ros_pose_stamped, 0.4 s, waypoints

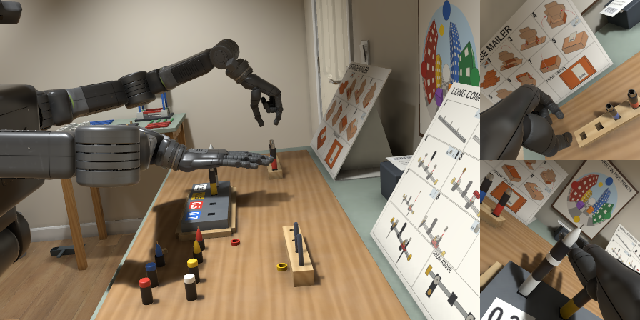R 538 46 44, 46 0 -89, 89 0 46, 30, tips 56 104 75, 26 143 97, 5 154 102, -17 145 98, -40 123 85. L 643 355 140, 0 0 -100, -100 0 0, 13, tips 15 -27 125, 15 -67 125, 6 -43 74, -10 -40 66, -21 -39 60. Base. Camera 581 -996 371, -2 97 -24, 100 0 -10
right_pose: {position: {x: 0.5384, y: 0.0461, z: 0.0439}, orientation: {x: 0.686, y: 0.688, z: 0.168, w: 0.167}}
right_gripper: {position: 0.0297}
right_thumb: {thumb_x: 0.0558, thumb_y: 0.1038, thumb_z: 0.0746}
right_index: {index_x: 0.0263, index_y: 0.1432, index_z: 0.0971}
right_middle: {middle_x: 0.0045, middle_y: 0.1537, middle_z: 0.1020}
right_ring: {ring_x: -0.0175, ring_y: 0.1449, ring_z: 0.0975}
right_little: {little_x: -0.0399, little_y: 0.1229, little_z: 0.0853}
left_pose: {position: {x: 0.6432, y: 0.3555, z: 0.1397}, orientation: {x: 0.706, y: -0.708, z: -0.001, w: 0.002}}
left_gripper: {position: 0.0133}
left_thumb: {thumb_x: 0.0152, thumb_y: -0.0268, thumb_z: 0.1248}
left_index: {index_x: 0.0152, index_y: -0.0670, index_z: 0.1254}
left_middle: {middle_x: 0.0062, middle_y: -0.0432, middle_z: 0.0737}
left_ring: {ring_x: -0.0098, ring_y: -0.0401, ring_z: 0.0660}
left_little: {little_x: -0.0215, little_y: -0.0386, little_z: 0.0598}
base: {forward: 0.0000, left: 0.0000, turn_left: 0.000}

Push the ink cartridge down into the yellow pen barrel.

right_pose: {position: {x: 0.5392, y: 0.0447, z: 0.0627}, orientation: {x: 0.685, y: 0.688, z: 0.170, w: 0.171}}
right_gripper: {position: 0.0295}
right_thumb: {thumb_x: 0.0552, thumb_y: 0.1042, thumb_z: 0.0747}
right_index: {index_x: 0.0264, index_y: 0.1430, index_z: 0.0970}
right_middle: {middle_x: 0.0046, middle_y: 0.1530, middle_z: 0.1026}
right_ring: {ring_x: -0.0174, ring_y: 0.1448, ring_z: 0.0974}
right_little: {little_x: -0.0401, little_y: 0.1222, little_z: 0.0860}
left_pose: {position: {x: 0.6439, y: 0.3555, z: 0.1389}, orientation: {x: 0.706, y: -0.708, z: -0.001, w: 0.002}}
left_gripper: {position: 0.0128}
left_thumb: {thumb_x: 0.0153, thumb_y: -0.0269, thumb_z: 0.1248}
left_index: {index_x: 0.0151, index_y: -0.0667, index_z: 0.1253}
left_middle: {middle_x: 0.0066, middle_y: -0.0436, middle_z: 0.0732}
left_ring: {ring_x: -0.0099, ring_y: -0.0401, ring_z: 0.0658}
left_little: {little_x: -0.0212, little_y: -0.0388, little_z: 0.0591}
base: {forward: -0.0001, left: 0.0001, turn_left: 0.000}
